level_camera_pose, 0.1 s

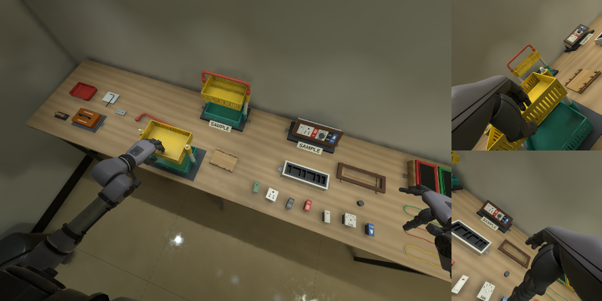R 565 613 76, 0 100 0, 34 0 94, 96, tips 15 -12 123, 26 105 124, 5 106 125, -16 106 122, -40 102 103. L -286 737 310, 12 95 29, -53 31 -79, 31, tips 15 -24 124, 23 -70 125, 5 -70 125, -13 -70 122, -33 -71 109. Base. Head 20 66. Camera 937, 0 91 41, 100 0 0
R641653269500600500534500594096t500500500i500500500m500500500r500500500l500500500 L429684327512595529447531421031t500500500i500500500m500500500r500500500l500500500 B500500500 E500500

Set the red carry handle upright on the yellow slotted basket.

L428676328512595529447531421032t500501500i500499500m500498500r500498500l500499500
